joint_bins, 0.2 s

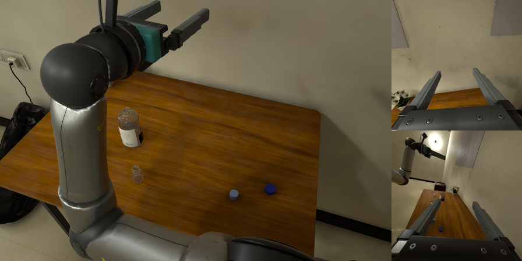R joints 24 19 14 128 -84 85 -33, 364 -69 1125, 30 95 -6, 94 -28 17, 80. L joints 13 55 58 127 -101 82 8, 359 398 1248, 99 -14 -9, -14 -99 6, 80. Torso joints 204. Camera -63 228 1458, 64 20 -74, 32 -95 1

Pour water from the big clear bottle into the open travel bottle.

132 117 105 123 116 120 127 255 119 129 132 126 117 139 132 255 128
